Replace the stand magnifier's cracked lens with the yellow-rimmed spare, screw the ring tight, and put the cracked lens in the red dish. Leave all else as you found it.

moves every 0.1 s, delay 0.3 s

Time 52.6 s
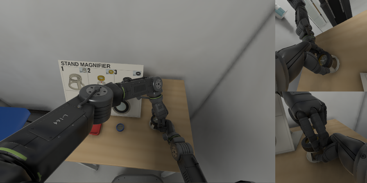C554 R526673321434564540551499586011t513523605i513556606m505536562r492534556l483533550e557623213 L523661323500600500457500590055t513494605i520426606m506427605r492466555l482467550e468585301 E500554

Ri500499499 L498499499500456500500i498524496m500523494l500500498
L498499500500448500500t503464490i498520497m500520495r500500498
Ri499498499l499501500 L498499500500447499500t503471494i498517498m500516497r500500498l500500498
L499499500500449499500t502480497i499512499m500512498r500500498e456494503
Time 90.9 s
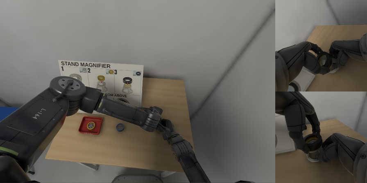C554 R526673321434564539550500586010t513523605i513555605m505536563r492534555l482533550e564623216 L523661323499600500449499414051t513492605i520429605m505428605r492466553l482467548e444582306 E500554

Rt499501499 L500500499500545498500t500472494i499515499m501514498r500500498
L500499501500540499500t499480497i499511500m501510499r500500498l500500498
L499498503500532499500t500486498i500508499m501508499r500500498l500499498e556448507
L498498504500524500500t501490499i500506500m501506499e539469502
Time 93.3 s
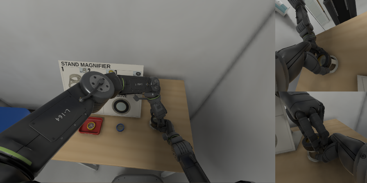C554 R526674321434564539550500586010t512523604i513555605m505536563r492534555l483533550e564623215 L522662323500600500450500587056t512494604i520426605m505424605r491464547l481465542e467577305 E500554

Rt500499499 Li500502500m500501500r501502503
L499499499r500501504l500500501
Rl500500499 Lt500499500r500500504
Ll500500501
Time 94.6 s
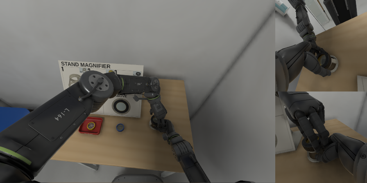C554 R526674321434564539550500587010t512523604i513555605m505536563r492534555l483532550e564623216 L522662323500600500449500586066t512500605i520421605m505421605r492466556l482467549e467576305 E500554

L500498499500448499500
L500497499500447498500
L500498499500448499500
L500498498500454499500
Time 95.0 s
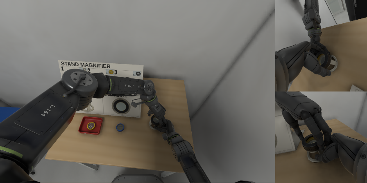C554 R526673321434564539550500587010t513523604i513555605m505536563r492534555l483533550e564623215 L522662323499600501417499556066t512500605i520421605m505421605r492466556l482467549e452576308 E500554

L499499498500463499500
L499499498500471499500
Rl499500501 L500499499500475499500
L500499500500475499500e521481501
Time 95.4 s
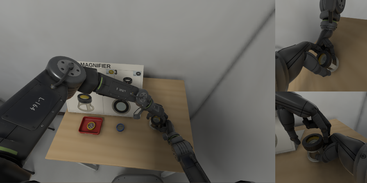C554 R526673321434564539550500587010t513523604i513555605m505536563r492534555l483533550e564623215 L522661323499600500400499507066t512500605i520421605m505421605r492466556l482467549e449565311 E500554

L500499500500468499500e514488500
L498500500500460501500e508495499
L496501500500452502500e501506499
L496501499500445502500e491522498
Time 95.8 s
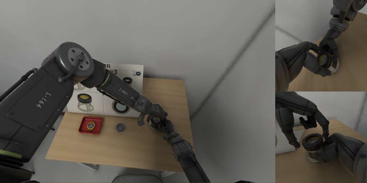C554 R526673321434564539550500586010t513523604i513555605m505536563r492534555l482533550e564623215 L523661323501600500402501482066t512500605i520421605m505421605r492466556l482467549e455558312 E500554

L497501498500438501500e482545494
Rl501500500 L497501498499434501500e480564487
L496501497499435501500e488568481
Rl501500499 L496501498499441501500
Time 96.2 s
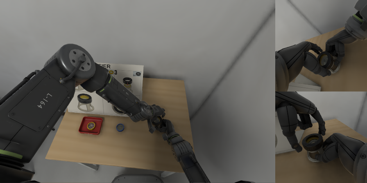C554 R526673321434564539550500586010t513523604i513555605m505536563r492534555l482533551e564623216 L523661324501600501430502429066t512500605i520421605m505421605r492466556l482467549e455563311 E500554

L497501498500454501500
L499500498500467501500t500496500i500504500m500504500e511527486
L500500499t500491500i500509500m500509500
Lt500494500i500502500m500503499
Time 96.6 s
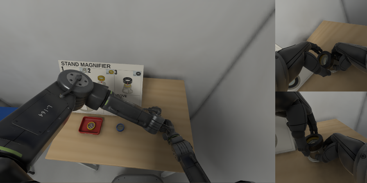C554 R526673321434564539550500587010t513523604i513555605m505536563r492534555l483533550e564623215 L522661323500600500482500402066t512500605i520421605m505421605r492466556l482467549e452578307 E500554

Rl500499500 Lt500501500i499500500m500501500
L499499500501502499500t500501500m500504500
L500499500501508499500t501487499i499507500m500507499r500500499
L500499500501516499500t502469495i499515499m500514497r500500497l500500498
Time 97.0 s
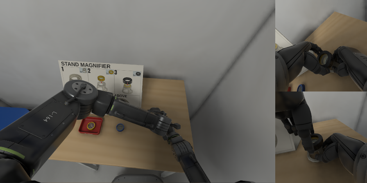C554 R526674321434564539550500587010t513523604i513555605m505536563r492534555l483533550e564623216 L522662323499600499503500400056t512495605i520426605m505426605r492466556l482467549e455585304 E500554

L499500499500529500500t504457487i499522497m500520494
Rl500501500 L499500499500541500500l501500498e470494505
L499499499500551500500i499524496m499521494r500500498l501499498e460498502
L498499499500557500500t502464490i498521497m499518496r500500498e460496501
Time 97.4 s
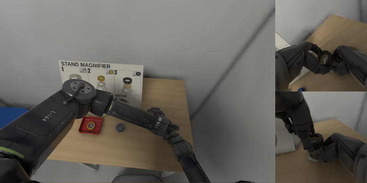C554 R526674321434564539550500587009t513524604i513555605m505536563r492534555l483532550e564623216 L522662323500600500493500400050t513491604i519428605m505430605r492466554l482467548e453584304 E500554

L498499499500559499500t500471493i499517498m500515497r500500498l500500498e468489503
L498500499500557499500t499479496i499513499m501511498r500500498l500500498e480482506
Rt499502500l499500501 L499500498500553499500t499485498i500510499m501508499r500500498
L500500498500549499500t499490499i500508500m500506499r500500498l500500498
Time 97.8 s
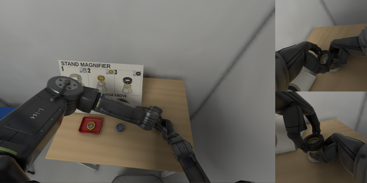C554 R526673321434564539550500586012t513522604i513555605m505536563r492534555l482533550e564623216 L522662323499600500443499418049t514490605i520427605m504430605r492466551l482466546e444582305 E500554

Rt500504500 L500500498499545499500t500493500i500506500m500505500r500499498
Rt500505500 L500499501500541499500i499507500m500507500l500499499
Rt500506500 L500498502500535499500t503485499i499510500m500509499e553455507
Rt501507499 L499498502500530500500t505474496i499514499m500514497r500499500l500500501e538472501
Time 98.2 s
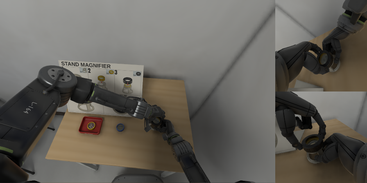C554 R526673321434564539550500586014t512519605i513555605m505536563r492534555l482533551e564623216 L522662323499600501407500463051t511492604i520427605m505429605r492466549l482466544e441575308 E500554

Rt501506499l501500500 L497499500499527501500t505461489i499520497m500519495
Rt500505499 L496500498499528502500t504460489i499521497l501500500e514500498
Rl501500499 L497500498500533501500t503463489i499520497r500499499l500499499e508508497
L498500498500540501500t502467492i499518498m500516496e508518496
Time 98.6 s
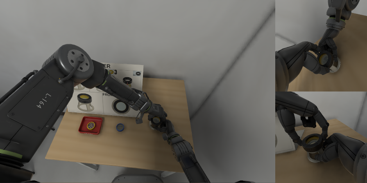C554 R526673321434564539550500586010t513523605i513555605m505536563r492534555l482533551e563623215 L523662323502600501400502501050t513492605i519428605m505431605r492465548l482465544e455560312 E500554

L498500498500545501500t502473495i499515499m500513498e509527494
L498501499500549501500t501480497i499511499m501509498e513533490
Rt500503499 L497501499500550501500t501485499i499508500m501507499e519536486
L497501500500544501500t501489499i499507500m501505499e523534484
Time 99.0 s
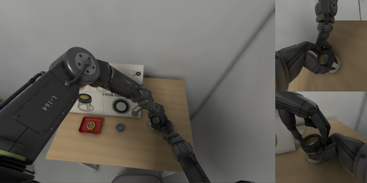C554 R526673321434564539550500586009t513524605i513555605m505536563r492534555l483533550e564623215 L523661323501600500410501543049t512492605i520428605m505431605r492464547l482465543e459563310 E500554

Rt500502499 L496500499500535501500t502491500i499505500m500504500
Rl500499500 L497500499500523501500t501496500i500503500m500502500e516520489
Rt499501500 Lt500499500i501500500m500501500
Lt500501500i501499500m501500500
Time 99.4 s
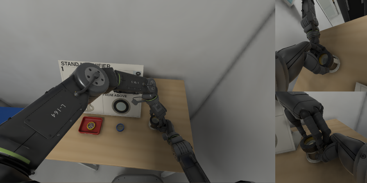C554 R526673321434564539550500586008t513525604i513555605m505536563r492534555l483533550e564623215 L522662323501600500438501578051t512492605i519428605m505430605r492464547l482465543e464571307 E500554

Ri500502500 Lt501501500i500499500m500499500
Rt499501500 L499500499t501502500i500498500m500498500
Rl500501500 Lt501503500i500497500m500497500
Lt501508500i500493500m501492500r500501503l500500502
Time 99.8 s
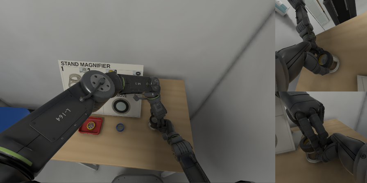C554 R526673321434564539550500586009t513524604i513554605m505536563r492534555l482532550e563623215 L522662323500600500450500587054t511494605i520426605m505428605r492464547l482465543e467576305 E500554

Rt500499500l500501501 Lt501506500i500495500l500502504
Lt500503500i500499500m500497500r500502504l501503504
Ri499500500 L499499499500495500500i500502500r500501504l501502504e492502501
Rt500499500 L499499499500488500500t500499500m500501500r500501504l500500502e482502504
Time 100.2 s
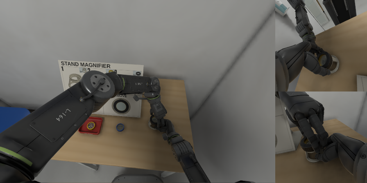C554 R526673321434564539550500586009t512524604i513556605m505536563r492534555l482533550e564623215 L522662323500600500450500587068t512501605i520420605m505421606r492465549l481465545e468576305 E500554

L499500498500474500500r500500503l500500501e465502507
L499500499501461500500l500500502e452501509
L499499499501451499500
L500497500501447498500r500500501
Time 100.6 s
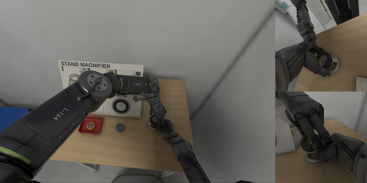C554 R526673321434564539550500586010t512524604i513556605m505536563r492534555l482533550e564623215 L522662323500600500444500583067t512500605i520421605m505421606r492466554l482467548e466577305 E500554

L500496499500447498500
Rl500499500 L501497498500449498500
L500498498499455499500
L500499498499462499500
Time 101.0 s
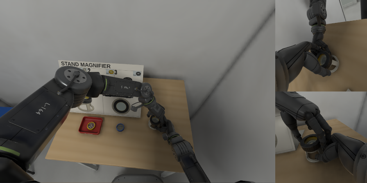C554 R526673321434564539550500586010t512524604i512556605m505536563r492534555l482533550e564623215 L522662323499600501411499545066t512500605i520422605m505421606r492466555l482467550e452575308 E500554

L499498499499468499500
L499498500500469499500e522475502
L499499500501464499500e517484500
Rl500501499 L497500500501457501500e510494499
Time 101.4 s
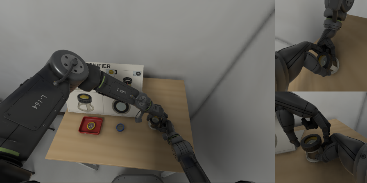C554 R526673321434564539550500586010t512523604i512556605m505536563r492534555l482532550e564623215 L522662323500600500400500498066t512500605i520422605m505421606r492466556l482467550e451564311 E500554

L496501500501450502500e501507499
L496501499500444502500e490524498
L497501498500438501500e481548493
L497500498499434501500e479567485
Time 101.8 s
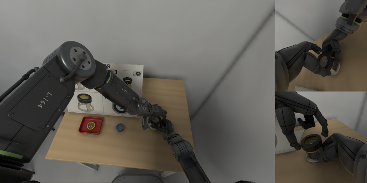C554 R526674321433564539550500586010t512523604i512556605m505536563r492534555l482533550e564623215 L523662323502600500409502459066t512500605i520422605m505421606r492466556l482467550e457558312 E500554

Rl500500501 L496500498499435501500e487572478
L495501498499442501500e500559478
L496501498499455501500e510541482
L498500499500469501500t500496500i500504500m500504500
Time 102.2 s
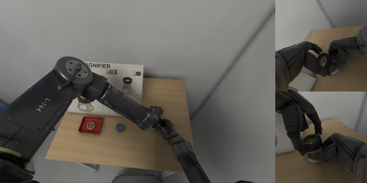C554 R526673321434564539550500587010t512523604i512556605m505536563r492534555l482533550e564623215 L523661323501600501461501408066t512500605i520422605m505421606r492466556l482467550e451575308 E500554

Rl500499500 Lt500491500i500509500m500510500
L500499500501492500500t500493500i500503500m500503499l500500499
L500500499501498499500t500501500m500501500
L500500499501502499500t501491500i500505500m500505499
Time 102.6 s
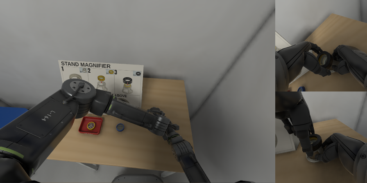C554 R526673321434564539550500586010t512523604i512556605m505536563r492534555l482533550e564623216 L522662323499600499500499400061t512498605i520424605m505424606r492466556l482467550e453584304 E500554

L500500499500509500500t502474496i499514499m500514498r500500498l500500498
L500499500500517500500t503459489i498521497m499521495l501500498
Rl500501500 L499499500500530500500t503458487i498522496m499521494r500500497
L499499499500542500500t503458486i498524496m499524494l501499498e469494504
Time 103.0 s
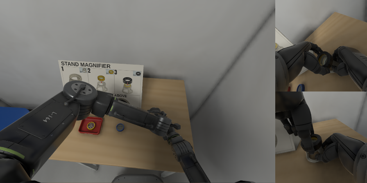C554 R526673321434564539550500586010t512523604i512556605m505536563r492534555l482532550e564623216 L522662323500600500502500400053t513493605i520428605m505428605r492466555l482467549e454585304 E500554

L499500499500552500500t503460487i499522496m500522494r500500498e462495503
L499500499500558499500t501466491i499519498m500519496r500500498l500500498e462494502
L498500499500559499500t500475495i499514498m501514497r500500498l500500498e469488504
Rl501500500 L498500499500557499500t499482497i499510499m501511498r500500498e481482506
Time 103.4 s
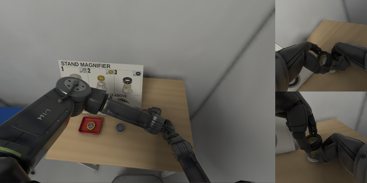C554 R526673321433564539550500586011t513522605i512556605m505536563r492534555l482533550e564623216 L522662323499600500470500405050t513491605i520429605m504429605r492466552l483467547e449583305 E500554

Rt500502500 L499500499500552499500t499487499i499508500m501508499r499500498l500500498
L500499499500548499500t498491499i499506500m500507499r499500498l500499498
Rt500504499 L500500499499545499500r500499498
L500499501500540499500t501485499i500508500m500509499r500499499
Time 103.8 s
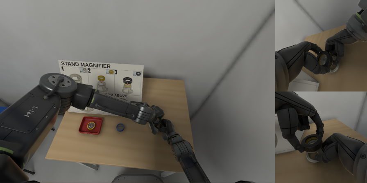C554 R526673321434564539550500586013t513521605i512556605m505536563r492534555l482533550e564623216 L522662323499600500419499441051t513492604i520428605m506429605r492466550l482466545e440580306 E500554

L499498503500532499500t503476497i499512499m500513498r500499500e553455507
Rt500505499 L499498503500525499500t505464492i499518498m500519496r500499500e535473501
Rl500499500 L498498501500521501500t503463491e520488499
Rt500503500 L497499499500519502500t502464491i498519497r500499499
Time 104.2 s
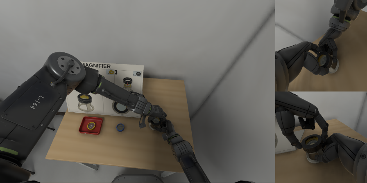C554 R526673321434564539550500586012t513522604i512556605m505536563r492534555l483533550e564623216 L523662323501600501401501489051t512493604i520429605m505429605r492465548l482465543e452562312 E500554

Rl499500500 L497500499500523501500t502466492i498518498e508502498
Rt499502500 L498500499500530501500t501470494i498516498m500516497l500499500e509510498
L499499499500539500500t501475496i499513499m500514498e507517496
L499499499500545501500t500480497i499511499m500511498e509526494
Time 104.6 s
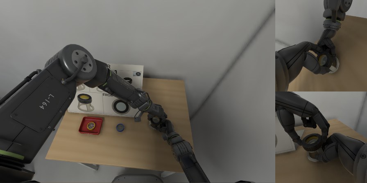C554 R526674321434564539550500586010t513524604i512556605m505536563r492534555l482532550e564623215 L522662323501600501401501512050t513492605i520429605m505429605r492464547l482465543e458560311 E500554

Rt499501500l500500501 L498500499500548501500t500484498i499509499m500510498e513534491
L498500500500550501500t500486499i499508500m500509499e520537486
L497500500500544501500t501485499
L497500500500535501500t501479497i499510499m500511498e522528484
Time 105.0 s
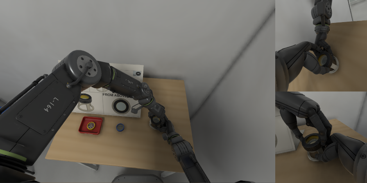C554 R526673321434564539550500586009t513524604i512556605m505536563r492534555l482533550e564623215 L523661323502600500413501549051t512493604i520429605m505429605r492464547l482465543e459563310 E500554

Rl501500500 L497500499500523501500t500490500i500505500m500505500
Rt498500499 Lt500501500i500500499m501500500
Li500499500m500499500
Rt498499499 Lt500502500i500498500m500498500
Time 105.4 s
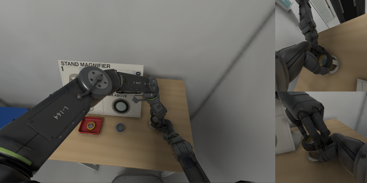C554 R526673321434564539550500586009t513524605i512556605m505536563r492534555l482533551e563623215 L522662323501600500444501583051t512493604i520429605m505429605r492464547l482465543e466573306 E500554

Rt498499500 Lt500502500i500498500m500498500
Lt500503500i500497500m500497500
Lt501505500i500494500m500494500r500501503l500500502
Rl500500499 Li500496500l500502504
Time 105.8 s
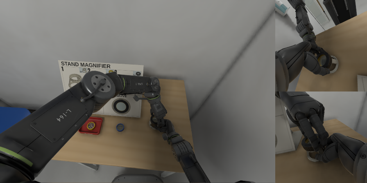C554 R526673321434564539550500586010t512524604i512556605m505536563r492534555l483533550e564623215 L522662323501600500450501587056t512495604i520427605m505426605r492464547l482465543e468576305 E500554

Lm500498500r500502504l501503504
Rt500499501 L500499499500497500500r500501505l500501504e495503500
Rt501499501 L500499499500491500500e487502503
Rl499500500 L499500498500480500500t500499500l500500502e472502506
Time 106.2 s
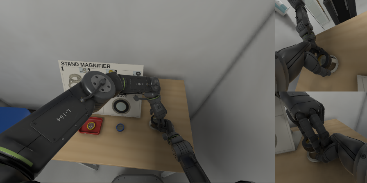C554 R526673321434564539550500587010t511523604i512556605m505536563r492534555l483533550e564623215 L522662323500600500450500587066t512500604i520422605m505421605r492465550l482466546e468576305 E500554

L498500499500466500500r500500502e456502509
Rt501500500 L499499499501455500500
L500498500501448499500l500500501
Rl500500501 L501497499500447499500
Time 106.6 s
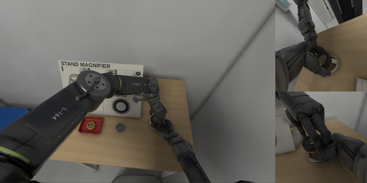C554 R526673321433564539550500587011t512523605i512556605m505536563r492534555l482533550e564623215 L522662323500600500436500577066t513500604i520422605m505421605r492466555l482467549e461577306 E500554

L501497498500448498500
L500498498500453498500
Rl501500500 L499498498500460499500
L499498498500467499500
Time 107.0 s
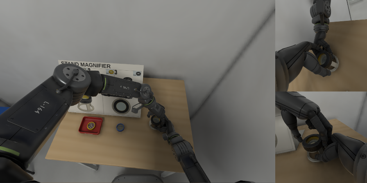C554 R526673321434564539550500586011t513523605i512556605m505536563r492534555l482533550e564623215 L523662323499600501407499537066t513500604i520422605m505421605r492466556l482467550e451573309 E500554

L499498499500470499500e524472502
L500499500500467499500e519480500
L498500501500461500500e514489499
L497501501500454501500e506501499
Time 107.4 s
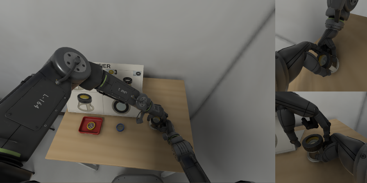C554 R526673321434564539550500586011t513523605i512556605m505536563r492534555l482533550e564623215 L523662323501600500400501490066t513500604i520422605m505421605r492466556l482467550e455560312 E500554

L497501500500448502500e494514499
L498501499500441502500e485536496
Rl500501500 L498500498500435502500e480557490
L497500498499434501500e482570482
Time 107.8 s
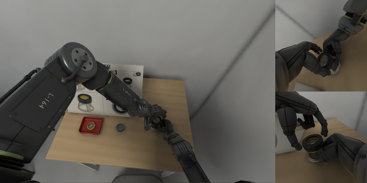C554 R526674321433564539550500587011t513523605i512556605m505536563r492534555l482533550e564623216 L523662323502600500412502453066t513500604i520422605m505421605r492466556l482467550e457558311 E500554

L496500497499437501500e494567477
L496500498499449501500e505551479
L498500498500462501500t500498500i500502500m500501500e510537482
Rl500499500 L499500499501477500500t500493500i500506500m500507500
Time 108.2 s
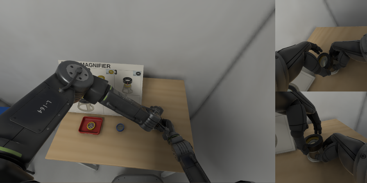C554 R526673321434564539550500586011t513523605i512556605m505536563r492534555l482533550e564623215 L523661323500600500470500405066t513500604i520422605m505421605r492466556l482467550e452577307 E500554

L500500500501488500500t500495500m500510500
Lt500495500i500505500m500505500
L499500500501500500500t500495500i500505500m500504500
L500500499500506500500t500487500i500506500m500505499r500500499l500500499
